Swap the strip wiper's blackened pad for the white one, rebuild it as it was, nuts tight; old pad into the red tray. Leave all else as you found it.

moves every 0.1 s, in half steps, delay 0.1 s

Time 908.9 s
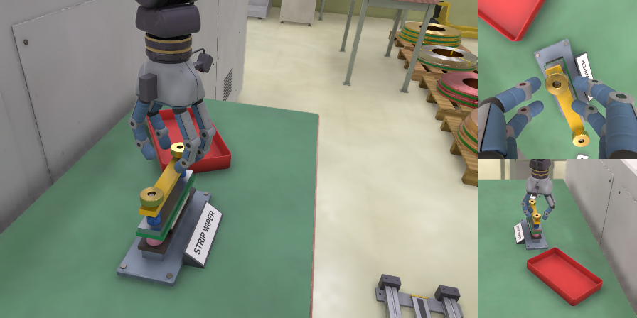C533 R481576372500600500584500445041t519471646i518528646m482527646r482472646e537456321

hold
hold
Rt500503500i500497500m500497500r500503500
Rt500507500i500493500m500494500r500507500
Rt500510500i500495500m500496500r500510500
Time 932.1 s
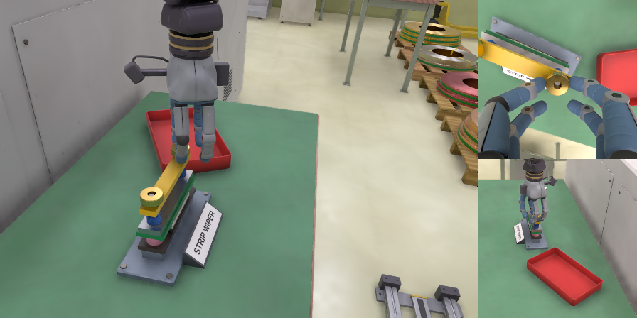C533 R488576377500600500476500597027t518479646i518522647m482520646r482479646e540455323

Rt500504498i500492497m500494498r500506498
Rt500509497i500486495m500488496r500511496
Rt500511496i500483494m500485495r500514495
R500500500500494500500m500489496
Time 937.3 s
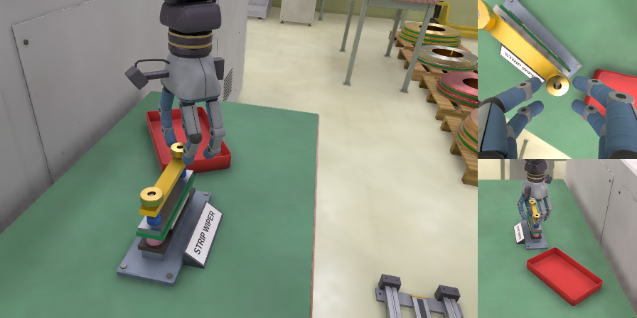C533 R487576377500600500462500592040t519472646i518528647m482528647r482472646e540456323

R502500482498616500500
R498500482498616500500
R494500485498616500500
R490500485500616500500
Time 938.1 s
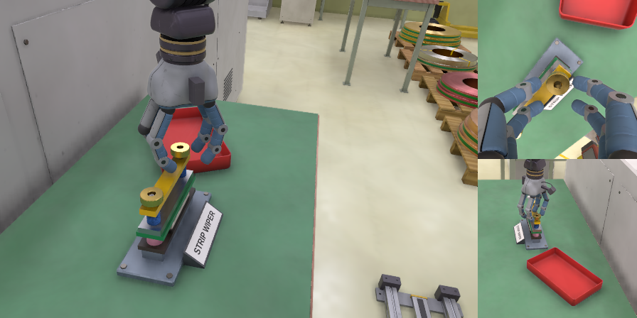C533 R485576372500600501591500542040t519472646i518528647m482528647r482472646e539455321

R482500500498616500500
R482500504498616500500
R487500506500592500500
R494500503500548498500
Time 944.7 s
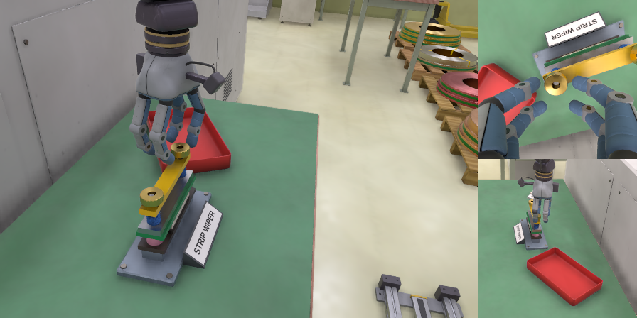C533 R480576378500600500444500417041t519471647i518528647m482525646r482476646e535458325

R515498508500614500500r500498500
R515500506500614500500
R516500502500614498500
R518500500500614500500
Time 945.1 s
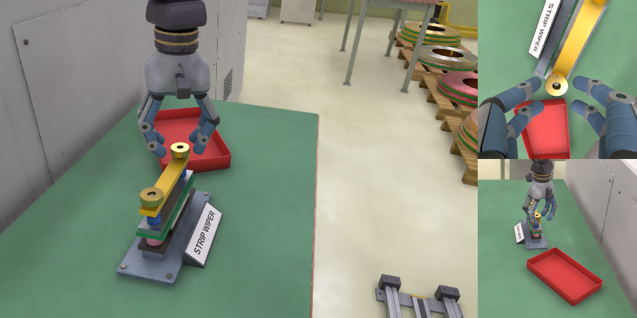C533 R483576380500600500400500492040t519472647i518528647m482528646r482472647e537458326

R518500496498614500500
R515500492498614500500
R513500488498614500500
R511500487500614500500
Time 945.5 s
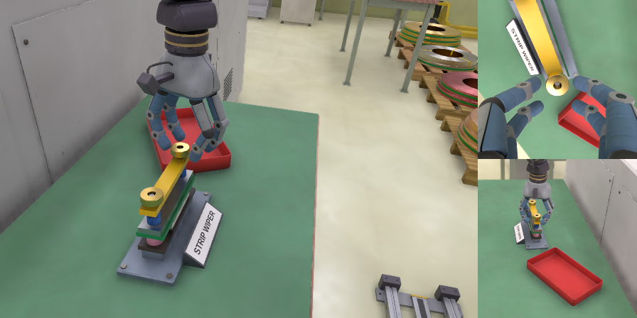C533 R486576379500600500425500566040t519472647i518528647m482528646r482472647e539456324

R507500489500590500500
R503500494500548498500
hold
hold
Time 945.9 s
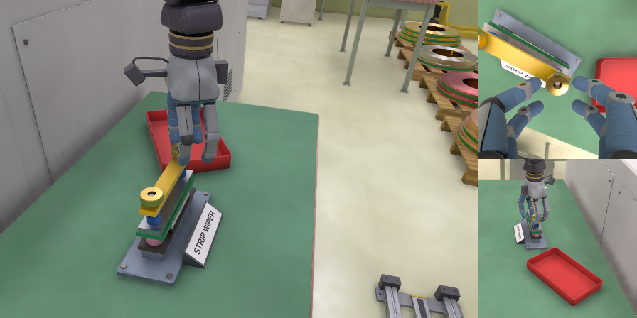C533 R488576377500600500467500594040t519472647i518528647m482528646r482472647e540456323

hold
Rt500504500i500496500m500497500r500503500
Rt500505500i500495500m500495500r500507500
Rt500505500i500495500r500505500
Rt500505500i500495500m500495500r500505500
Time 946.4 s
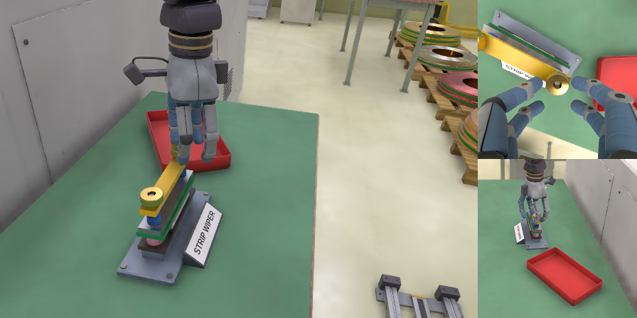C533 R488576377500600500467500594033t519476647i518525647m482525646r482476647e540456323

Rt500505500i500495500m500495500r500505500
Rt500504500i500495500m500495500
Rt500503498i500494498m500496498r500505498
Rt500507497i500488496m500491497r500509497
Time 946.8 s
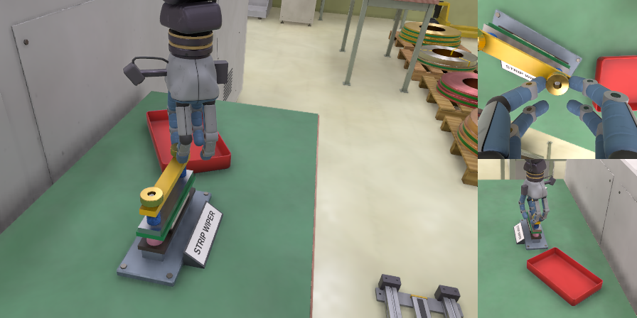C533 R488576377500600500467500594027t519479647i518522647m482519646r482481647e540456323

Rt500511495i500483493m500487494r500514494
Rm500489496r500511496
R500500500500494500500t500512496i500483494m500492497r500508497
R500500502500486500500i500483494
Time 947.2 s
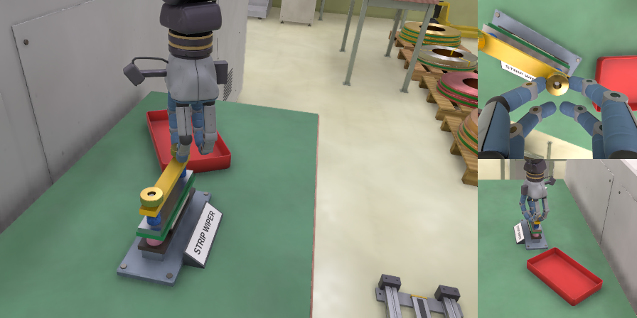C533 R487576377500600500467500594025t519480646i518521646m482508641r482493642e540456324

R498500504500470500500
R497500506500450500500m500498500
R493500509500426502500t499510497i500484495m500499500r500501500
R489500511500402502500t499511496i500483494m500498499r500502499
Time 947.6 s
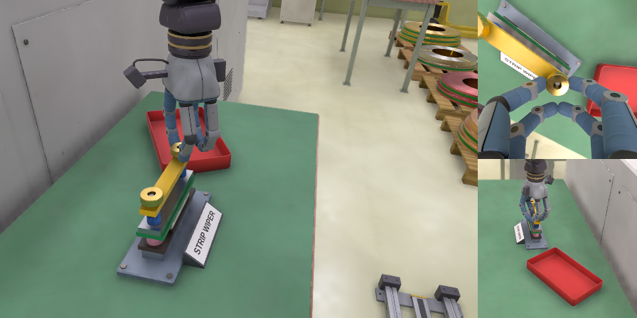C533 R487576378500600500443500582024t519481646i518520646m482507642r482493642e539456324

R487498510500388500500
R485498508502382500500
R485498508502382500500
R482500502502380500500
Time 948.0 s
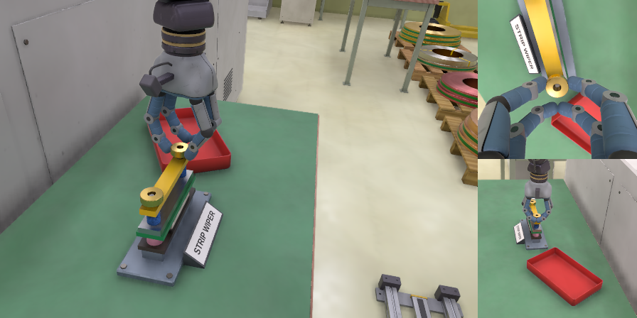C533 R484576380500600500402500520023t519480646i518520646m482507642r482493642e537458325

R482500500502380500500
R482500498502382502500
R483500492500382502500
R485498490500382500500
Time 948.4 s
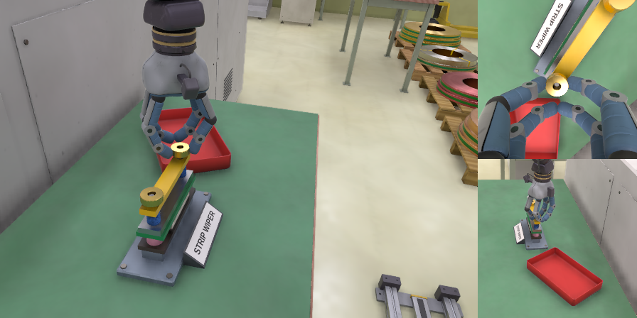C533 R481576379500600500419500442024t519480646i518520646m482507642r482493642e536458325

R490500483502380500500
R492500483502380502500
R496500482500382500500
R500500482500382500500
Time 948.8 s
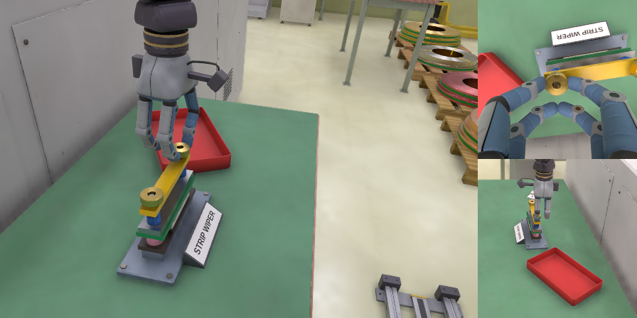C533 R479576376500600500488500401024t519479646i518519646m482507642r482493642e535458324

R498498484502394502500
R503498488502414500500
R505500491500444500500
R504500498500474500500
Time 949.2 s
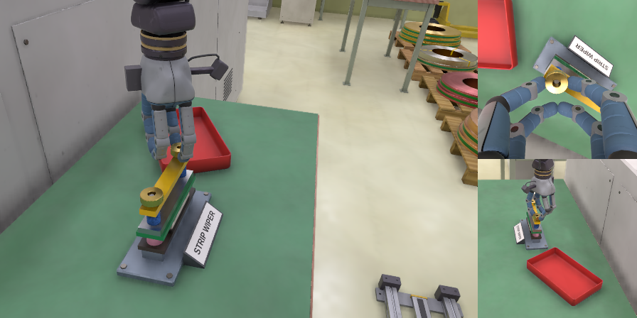C533 R479576373500600500553500415024t519480646i518520646m482507642r482493642e536457322

hold
R500500500t499513496i501485495
hold
R500500500500502500500t500506498i501492498m500499500r500501500
R500500500500508500500t501500500i500499500m500499500r500501500
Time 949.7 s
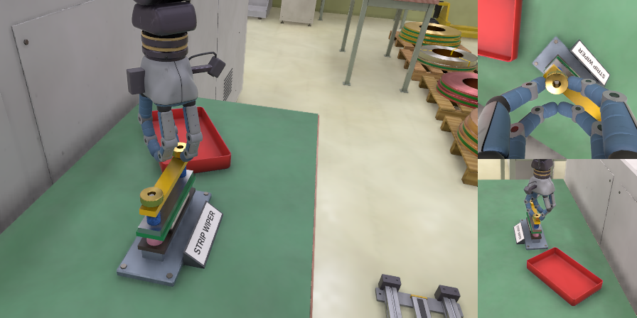C533 R480576373500600500557500418024t519480646i518520646m482507642r482493642e536457322

R498500502500520500500t500499500i500501500m500501500r500499500
R498500504498534500500t500499500
R497500508498558500500i500501500m500502500r500498500
R498500514500588500500t500499500
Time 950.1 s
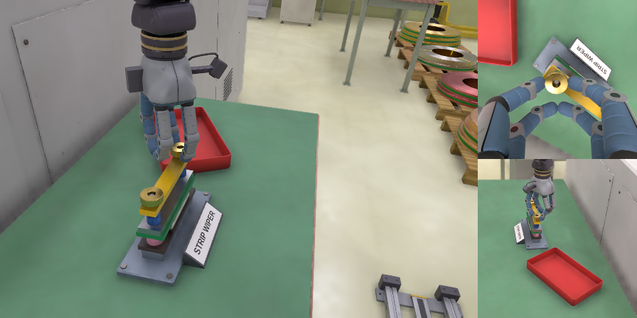C533 R479576374500600500542500409028t519477647i518521646m482508642r482492642e536457323

R498502516500608500500t500496500i500505500m500506501r500494501
R502500518498614500500t500492500i500507500m500514503r500486503
R504500518498616500500t500494500i500506500m500515504r500484504
R508500515498616498500t500498500m500513503r500486503
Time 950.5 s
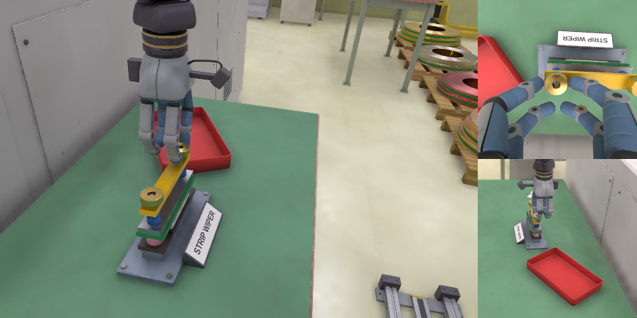C533 R479576377499600500470500405038t519472647i518526647m482516644r482484644e535458325

R510502513498616498500t500501500m500508502
R514500513500616500500m500505501r500495501
R515500508500616500500
R517500504500616500500
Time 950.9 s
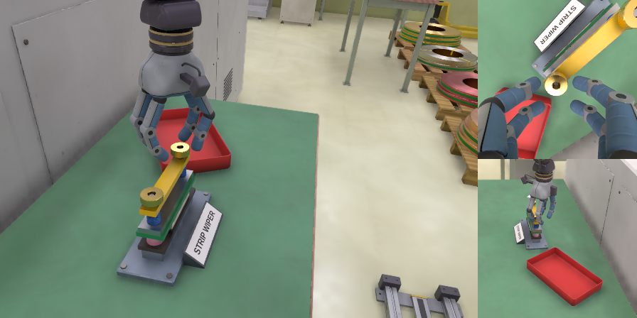C533 R481576380500600500410500457041t519471647i518528647m482527646r482473646e536458326

R518502502498616500500
R518500498498616500500
R518500496498616500500
R515500490500616498500
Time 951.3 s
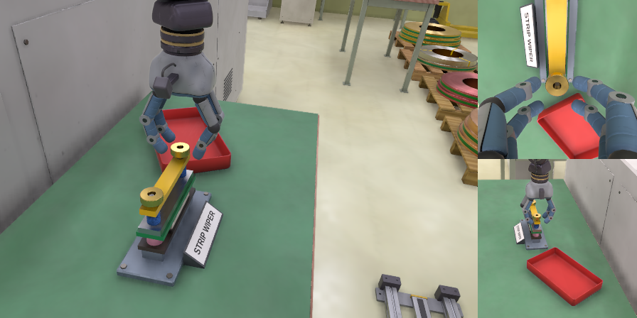C533 R485576380500600500407500536040t519471647i518528647m482527646r482472646e538457325

R513500488500616498500
R508500485500616500500
R508500485498616500500
R504500483498616500500
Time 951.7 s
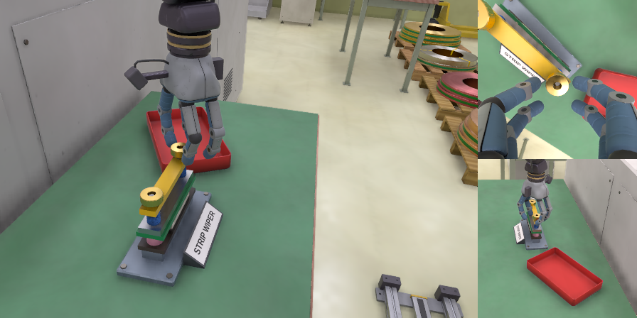C533 R487576377500600500462500592040t519471647i518528647m482527646r482472647e540456323

R500500484498616500500
R498500482500616500500
R494500483500616500500
R490500485500616500500
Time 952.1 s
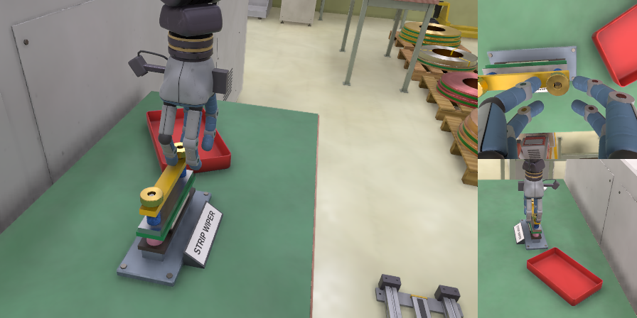C533 R487576374500600500541500591040t519471647i518528647m482527646r482472647e540455321

R486500487498616500500
R485500490498616500500
R483500494498616500500
R484500498498616500500
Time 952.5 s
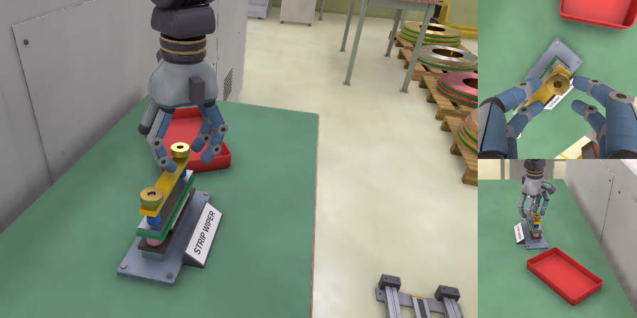C533 R485576371500600500594500533040t519471647i518528647m482527646r482472647e539455321

R482500500498616500500
R482500502498616498500
R486502504500592498500
R494500503500548500500
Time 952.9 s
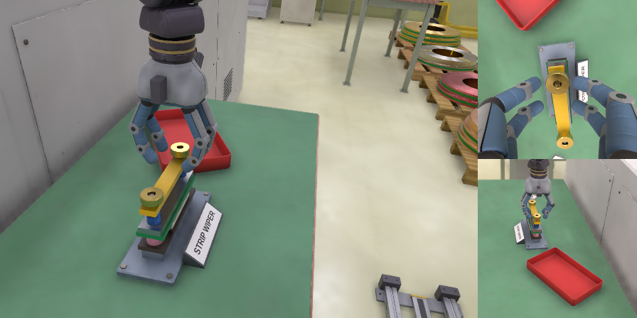C533 R481576372500600500589500455040t519471647i518528647m482527646r482472647e537456321

hold
hold
hold
Rt500504500i500497500m500497500r500503500
Rt500506500i500495500m500495500r500505500
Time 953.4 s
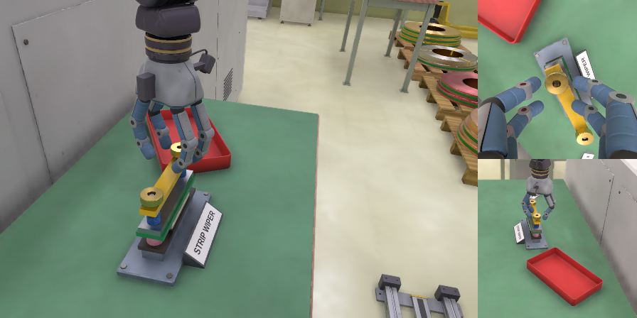C533 R481576372500600500583500445040t519472647i518528647m482527646r482472647e537456321

hold
Rt500506500i500495500m500495500r500505500
Rt500505500i500495500m500495500r500505500
Rt500501500i500495500r500505500
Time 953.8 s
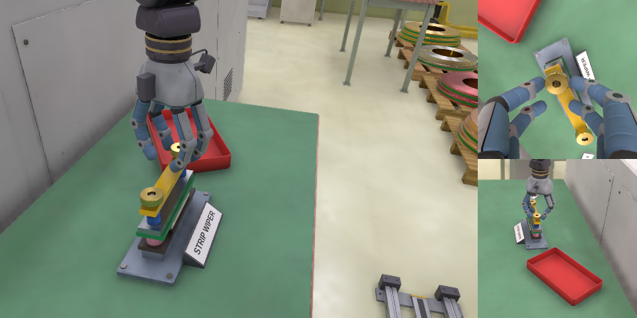C533 R481576372500600500583500445028t519478647i518523647m482522646r482478646e537456321

Rt500504499i500496499m500497499r500503499
Rt500508497i500490497m500492497r500508497
Rt500513495i500485494m500486495r500513495
Ri500485494r500512495
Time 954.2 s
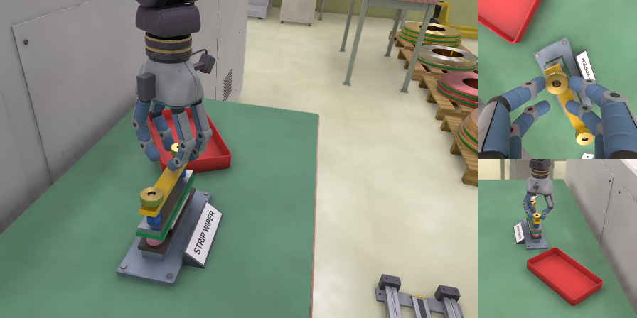C533 R481576372500600500583500445025t519479647i518521647m482516645r482484645e537456321

R500500500500496500500t500514496i500483494m500490497r500510497
R502500500500486500500m500496498
R504500500500470500500m500498499r500503499
R508500497500450500500t499511496i500485495m500499500r500501500
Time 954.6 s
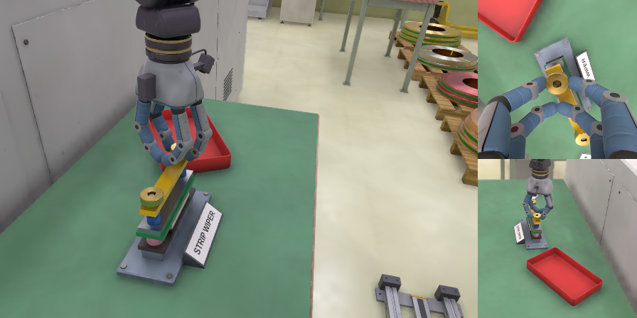C533 R481576372500600500587500450024t519480647i518520646m482507642r482493642e537456321

R512500497502426500500t499508497i500489496m500503501r500497501
R516500498502402500500t499506498i500492498m500505503r500494503
R518500500502388500500t499505498i500494498m500507502r500493502
R518500502500382500500t499505498i500495498m500507502r500493502
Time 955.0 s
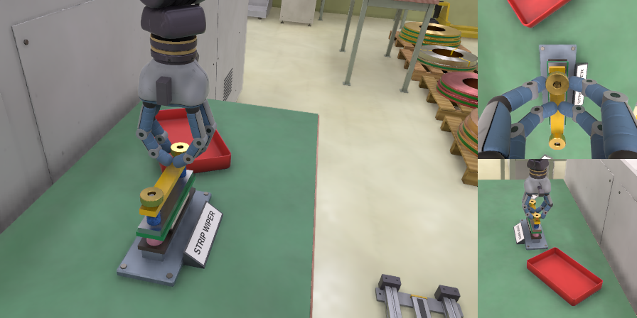C533 R484576372500600500600500504025t519480647i518521646m482510644r482490644e539455321

R517500506500382500500i500495499
R514500513500382500500m500502501
R512500515502382500500t500507498i500490497m500497499r500502499
R510500515502380500500t500506499i500491498m500498500r500502500
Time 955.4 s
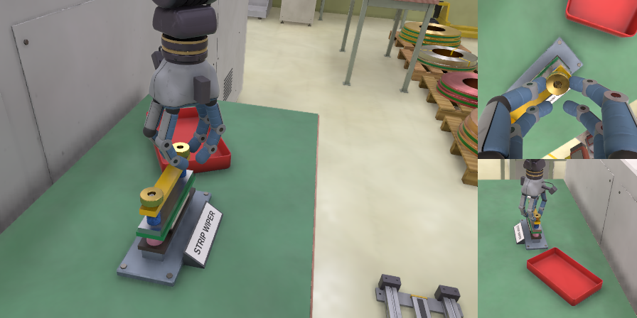C533 R487576373500600500565500576026t518480647i518522647m482515645r482485645e540455322

R506500515502380500500t500507498i500490497m500497499r500503499
R500498518500382500500t500506498i500491497m500499500r500501500
R498500518500382500500i500490497
R498500518500382500500i500490497m500499500r500501500
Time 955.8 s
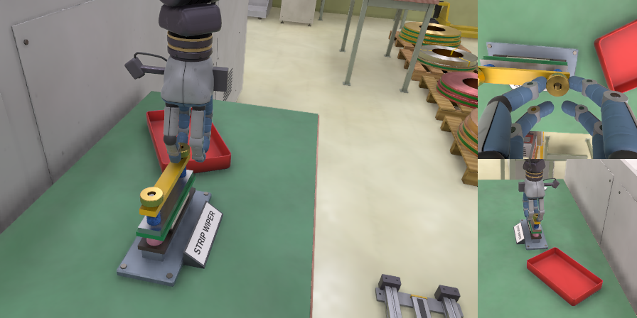C533 R487576376500600500498500600025t519480647i518521647m482513644r482487644e540455323

R492500515500380500500t500505498i500493498m500502500r500498500
R489500513502380500500i500493498m500501500r500499500
R487500512502382502500m500502500
R485498508500382502500i500492498m500501500
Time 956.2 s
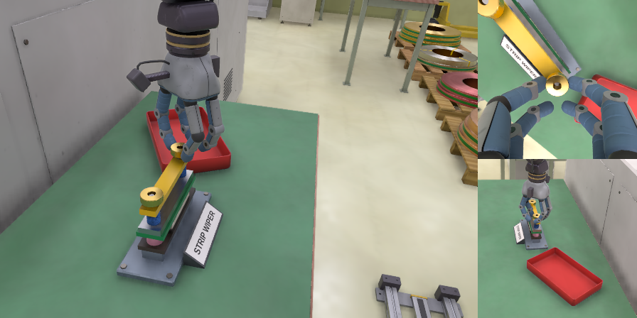C533 R486576379500600500419500558025t519480647i518521646m482514644r482486644e538457325

R483498506500382500500t499507498i500490497m500498499r500502499
R482500500502380500500t499506498i500491497m500499500r500501500
R482500498502380500500t499507498m500498500
R481500496502382502500t499509498i500490497m500497500r500502500
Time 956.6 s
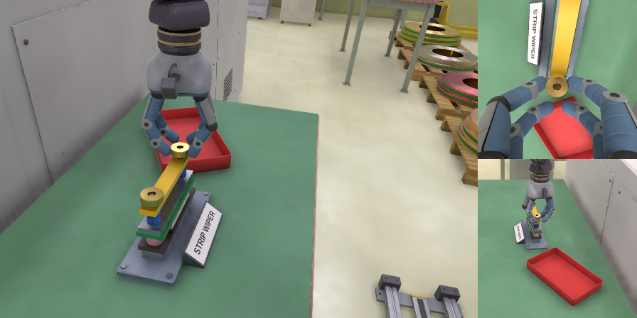C533 R482576380500600500402500479025t519480647i518520646m482513644r482487644e536458326

R483500492500382500500t499507498i500492498m500500501r500500501
R485498490502382502500t499508498i500491498m500499500r500501500
R490500485502382500500t499506498i500493498m500502500r500498500
R492498483502382502500i500494498m500502500r500498500
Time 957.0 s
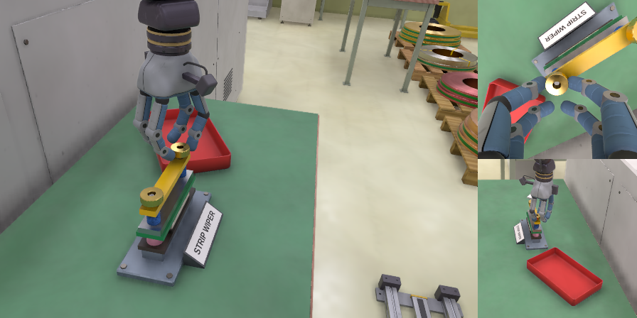C533 R480576379500600500440500420025t519480647i518520646m482512645r482488645e535458325

R496500480500380500500
R500500480500380500500t500505499i500495499m500503501r500498501
R502500484500394500500t500507498i500493498m500501500r500500501
R505500487500416500500t500509497i500491497m500497499r500503499
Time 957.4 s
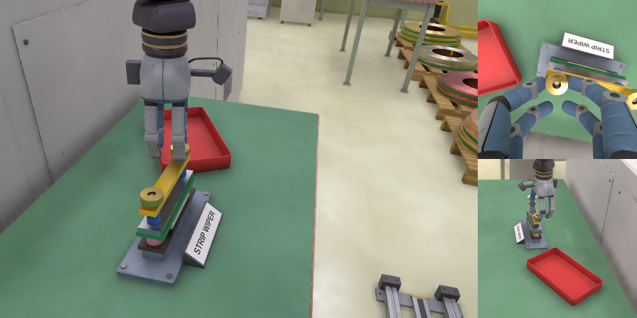C533 R479576375500600500519500402025t519479647i518520646m482514645r482486645e535457323

R503500492500446500500t499508497i500492497m500498499r500502499
R501500494500474500500t499506498i500494498m500501500r500499500
hold
R500500500t500507498i500494498m500501500r500499500
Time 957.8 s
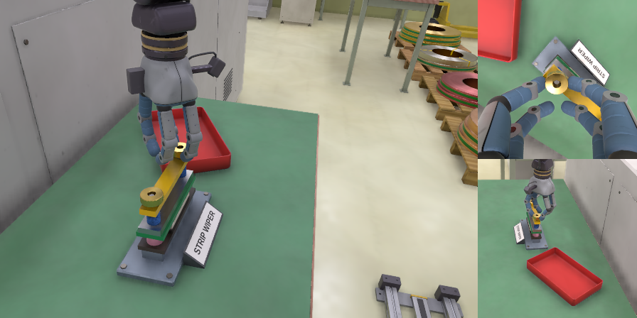C533 R480576373500600500558500419025t519479647i518520646m482513644r482487644e536457322

Rt500509497i500491497m500497499r500503499
R500500500500504500500t500505499i500495499m500498500r500502500
R500500500500508500500t500499500i500499500m500501500r500499500
R498500502500520500500i500501500
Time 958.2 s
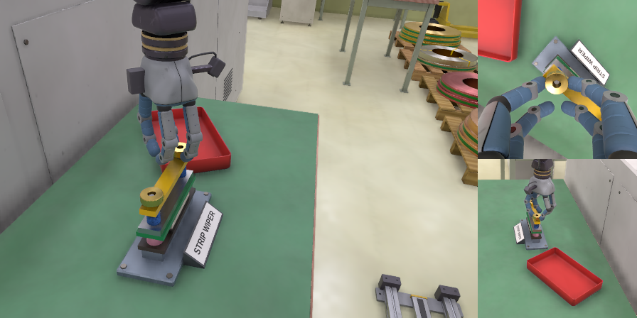C533 R480576373500600500556500417026t519479647i518520646m482513644r482488644e536457322

R496500504500536500500t500499500m500503500r500497500
R497500508500560500500t500499500i500501500
R498500514500590500500i500501500m500502501r500498501
R500500518498610500500t500495500i500505500m500506501r500494501
